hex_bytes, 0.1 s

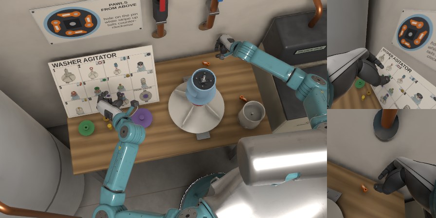R 243 1419 751, -31 95 -3, -9 0 100, 8, tips 16 29 124, 16 61 125, 6 44 74. L -186 1219 470, 9 59 80, 99 0 -11, 18, tips 15 -24 124, 15 -70 126, 6 -43 74. Base. Camera 1541, 0 95 32, 100 0 0

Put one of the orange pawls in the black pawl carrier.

8037FD8C47FA7A27BFE147F380F8038008008008008008007FA7F68048127F57E2D08800800800800800800800800800800800800
